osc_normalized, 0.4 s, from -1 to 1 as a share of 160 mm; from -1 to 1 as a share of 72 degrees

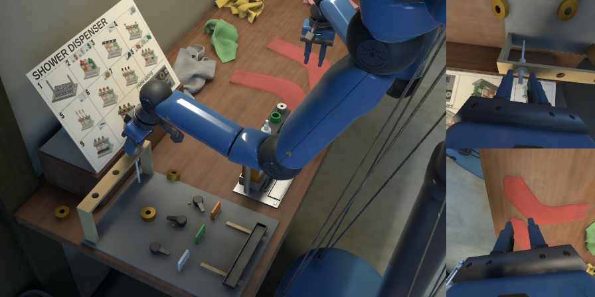R 341 -361 989, 1 -1 -100, 98 19 1, 32. L 630 180 962, 41 -3 -91, 7 100 0, 32. Base. Camera -10 925 1910, 32 -63 -71, -89 -46 1

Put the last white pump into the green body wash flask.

[0.000, 0.000, 0.000, 0.000, 0.000, 0.000, 0.33, 0.013, -0.003, -0.027, 0.000, 0.000, 0.000, 1.00, 0.000, 0.000, 0.000]
